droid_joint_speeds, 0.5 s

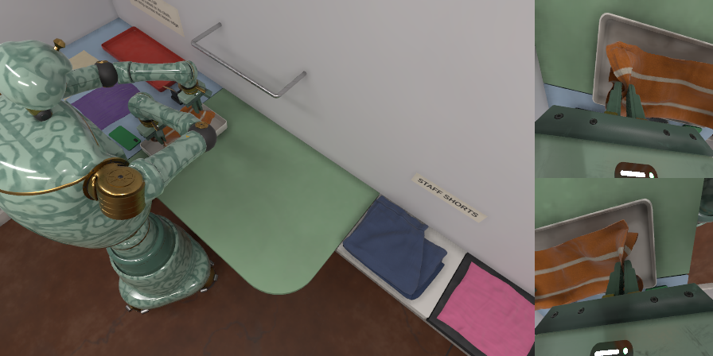R joints 74 -5 -98 92 98 -104 43, 326 101 101, 5 -1 -100, -100 1 -5, 4. L joints 65 19 -70 76 93 -109 -4, 534 109 104, 6 0 -100, -100 0 -6, 10. Torso joints 379. Base. Camera 11 -737 1129, 38 33 -86, 65 -76 -1

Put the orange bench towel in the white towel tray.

[-0.09, -0.01, -0.03, -0.10, -0.09, 0.07, -0.09, 0.95, -0.05, -0.04, 0.00, -0.12, -0.09, 0.09, -0.11, 0.95, 0.000, 0.000, 0.000, 0.000]
